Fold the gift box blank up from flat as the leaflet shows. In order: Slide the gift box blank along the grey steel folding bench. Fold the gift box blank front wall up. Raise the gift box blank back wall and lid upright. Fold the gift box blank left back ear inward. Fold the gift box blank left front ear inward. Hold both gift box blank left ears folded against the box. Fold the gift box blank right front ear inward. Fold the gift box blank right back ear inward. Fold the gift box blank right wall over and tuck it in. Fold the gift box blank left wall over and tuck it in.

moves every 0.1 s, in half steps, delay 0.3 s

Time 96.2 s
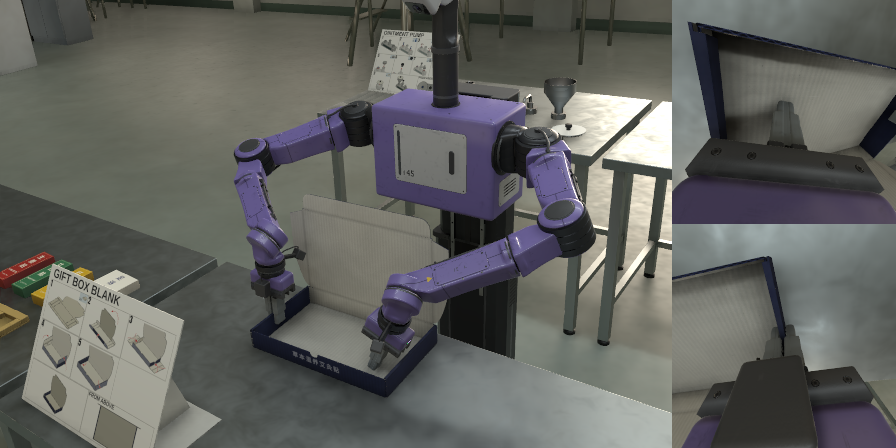C526 R446738611499600500418499557022e433665691 L502743568468592521424462553000e597660556

R498486498
R498490498
hold
hold
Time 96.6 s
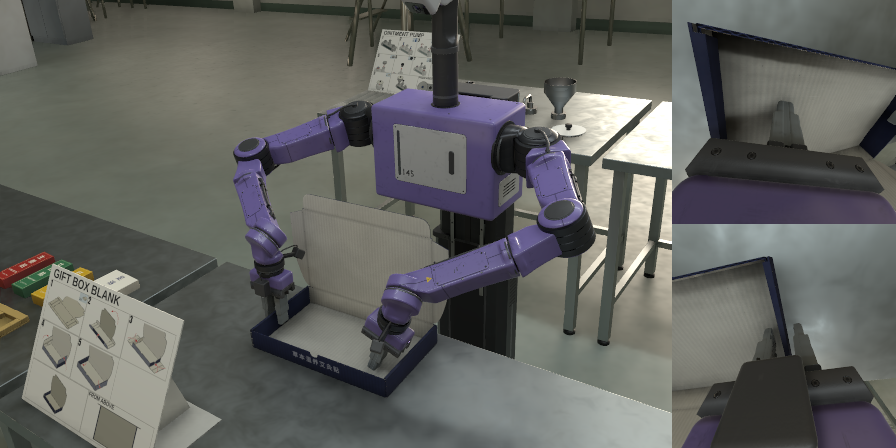C526 R446737611500600500418500557028e433665692 L502743568469593521424462553000e596660556

hold
hold
R498484498 L497508504
R498464498e497490506 L493488507
R496434497e495478507 L493458507
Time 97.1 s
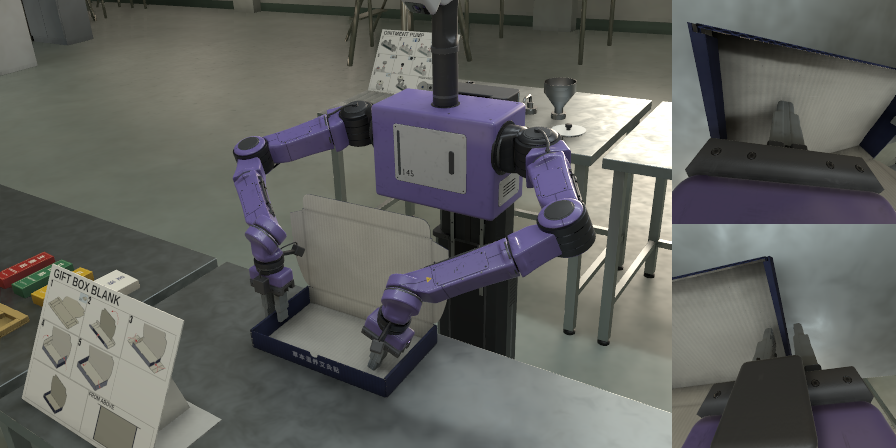C526 R446736611500600500418500557028e432664692 L502743568469593521424462553000e596660556

R498412500500500500505e494470509 L495422505500500500510
R496384501496500497500e492452511 L504384499500500500508
R493368505493500493525e492450523 L516364491500500500521
R480374509485500479500e492460545 L539364476502500502500
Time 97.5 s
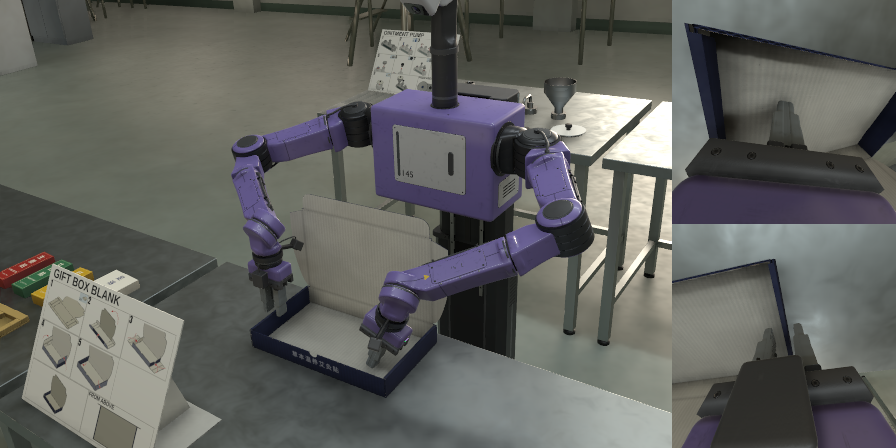C526 R446730611500600501418500557028e432663692 L501740569470593522424463553000e596659555

R465394512479500468522 L559376461502500502538
R455426517473500459500 L576398448
R453452516471500456513 L585418441502500502523
R459472515472500461500 L585436441
